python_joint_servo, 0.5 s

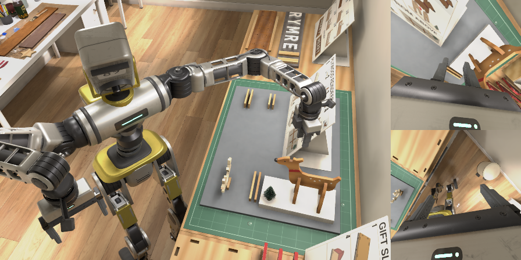R joints -17 134 38 102 -47 92 -145, 374 -277 400, 0 0 -100, 0 -100 0, 110. L joints 88 77 -78 87 -91 100 -106, 422 477 224, 0 0 -100, 90 -44 0, 36. Torso joints 471. Base. Camera 907 -258 1141, -59 37 -72, 58 81 -7
right.servo_j([-0.303, 2.338, 0.657, 1.782, -0.813, 1.611, -2.539])
right.gripper.move(0.110)
left.servo_j([1.537, 1.336, -1.366, 1.518, -1.591, 1.739, -1.842])
left.gripper.move(0.036)
torso.move(0.471)
base.move(0.000, 0.000, 0.000)

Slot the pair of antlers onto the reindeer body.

left.servo_j([1.476, 1.537, -1.364, 1.890, -1.538, 1.679, -1.302])
